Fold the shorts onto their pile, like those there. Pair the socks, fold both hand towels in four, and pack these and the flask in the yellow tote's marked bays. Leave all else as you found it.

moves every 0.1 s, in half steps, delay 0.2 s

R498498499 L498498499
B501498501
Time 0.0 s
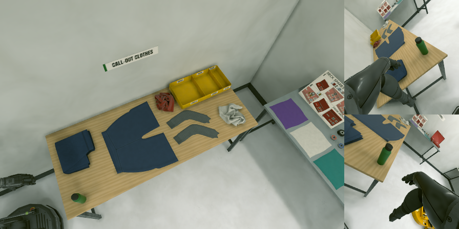C562 R307882243500600500594500535096t515488623i521606624m504606625r487607622l472604602e294854158 L281863309500600500406500465096t515512623i521394624m504394625r487393622l472396602e213838363

B504494502
B508489504
B512483506
B516477508
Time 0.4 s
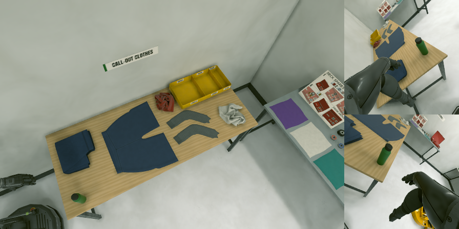C562 R310881242500600500593500536096t515488623i521606624m504606625r487607622l472604602e296854157 L283863308500600500407500464096t515512623i521394624m504394625r487393622l472396602e215838361

B519472510
B522468512
B526464514
B529459515
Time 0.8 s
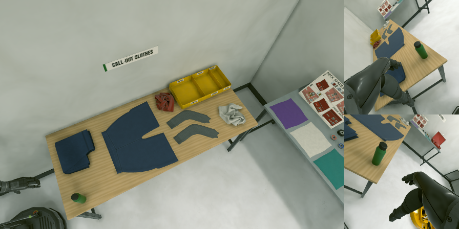C562 R323882237500600500592500539096t515488623i521606624m504606625r487607622l472604602e311854152 L294863302500600500408500461096t515512623i521394624m504394625r487393622l472396602e223838354

B532454517
B534451518
B537448519
B538446519
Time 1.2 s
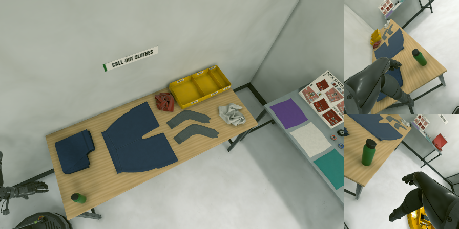C562 R343882230500600500590500544096t515488623i521606624m504606625r487607622l472604602e335854145 L311863294500600500410500456096t515512623i521394624m504394625r487393622l472396602e237838342

L497498501 B540443521
B541442522
R498498499 B542441522
B541441521
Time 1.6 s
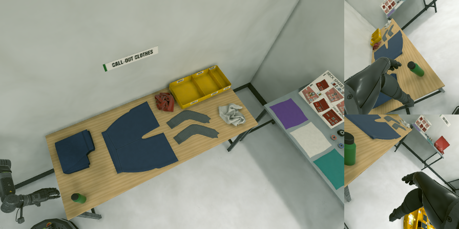C562 R369882223500600500587500550096t515488623i521606624m504606625r487607622l472604602e365854138 L333863285500600500413500450096t515512623i521394624m504394625r487393622l472396602e256838329

B541441521
B542441522
B540444521
B539445521
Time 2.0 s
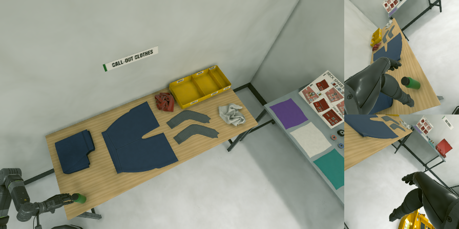C562 R396882218500600500583500555096t515488623i521606624m504606625r487607622l472604602e398854133 L356863277500600500417500445096t515512623i521394624m504394625r487393622l472396602e276838316

B538447520
B536450519
B533453517
B531456516
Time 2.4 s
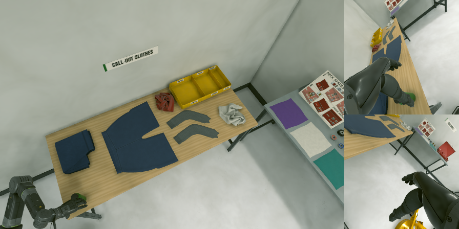C562 R420882215500600500580500560096t515488623i521606624m504606625r487607622l472604602e428854130 L377863271500600500420500440096t515512623i521394624m504394625r487393622l472396602e295838305

B528460515
B524465513
B521470511
B518474509
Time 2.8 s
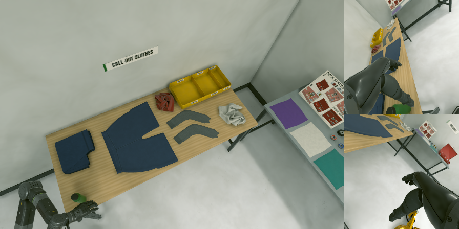C562 R438882213500600500577500563096t515488623i521606624m504606625r487607622l472604602e450854129 L392863268500600500423500437096t515512623i521394624m504394625r487393622l472396602e309838298

B514479507
B510485505
B506491503
hold
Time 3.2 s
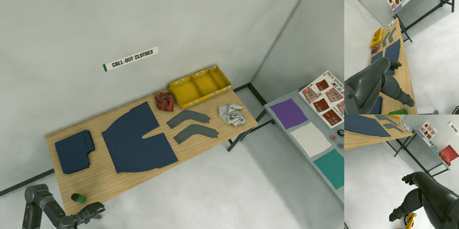C562 R447882213500600500576500565096t515488623i521606624m504606625r487607622l472604602e462854129 L400863266500600500424500435096t515512623i521394624m504394625r487393622l472396602e317838295

hold
hold
hold
hold
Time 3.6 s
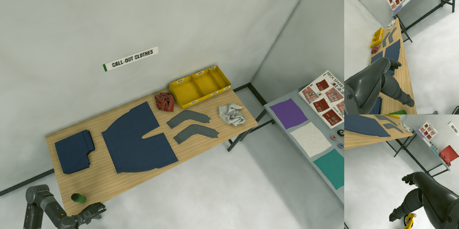C562 R446881213500600500576500565096t515488623i521606624m504606625r487607622l472604602e463854129 L399863267500600500424500435096t515512623i521394624m504394625r487393622l472396602e318838294

hold
B502498502
B505495506
B509491511
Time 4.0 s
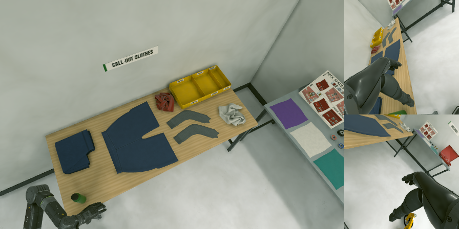C562 R447881213500600500576500565096t515488623i521606624m504606625r487607622l472604602e464854129 L399863267500600500424500435096t515512623i521394624m504394625r487393622l472396602e318838294

B513488516
B517484520
B521480524
R501498498 B525478528
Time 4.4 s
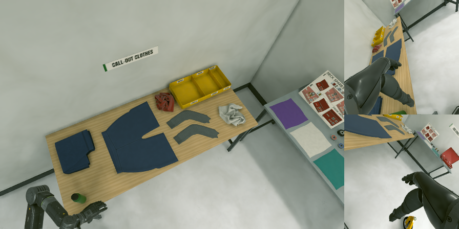C562 R453881219500600500572500569096t515488623i521606624m504606625r487607622l472604602e473854134 L403863270500600500428500431096t515512623i521394624m504394625r487393622l472396602e320838293

B528475532
L500498500 B531472536
B534469539
B538466543
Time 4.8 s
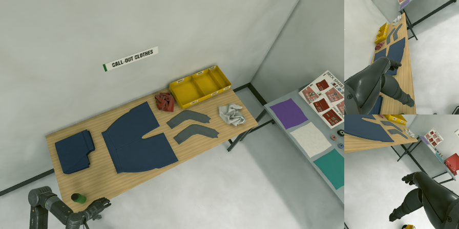C562 R465881230500600500565500576096t515488623i521606624m504606625r487607622l472604602e491854147 L409863276500600500435500424096t515512623i521394624m504394625r487393622l472396602e324838291

B540464546
B543462549
B546460552
B548458554
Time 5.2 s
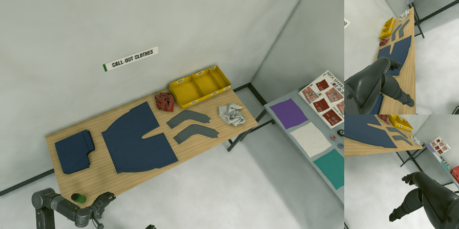C562 R479881248500600500553500585096t515488623i521606624m504606625r487607622l472604602e516854169 L418863285500600500447500415096t515512623i521394624m504394625r487393622l472396602e331838288

B550456557
B551455558
B553454560
B555453561
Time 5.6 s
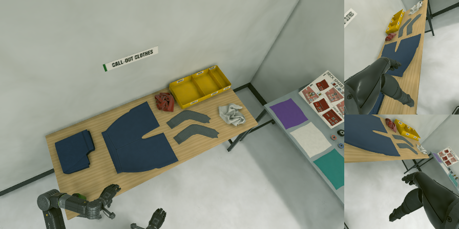C562 R491882269500600500540500592096t515488623i521606624m504606625r487607622l472604602e542854201 L425863296500600500460500408096t515512623i521394624m504394625r487393622l472396602e339838286

B555452562
B555452562
B557451564
B556452563
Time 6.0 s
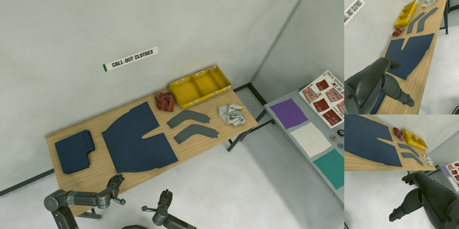C562 R501881297500600500522500598096t515488623i521606624m504606625r487607622l472604602e565854240 L431863312500600500478500402096t515512623i521394624m504394625r487393622l472396602e349838285

B556452563
B555453562
B555453561
B554453560
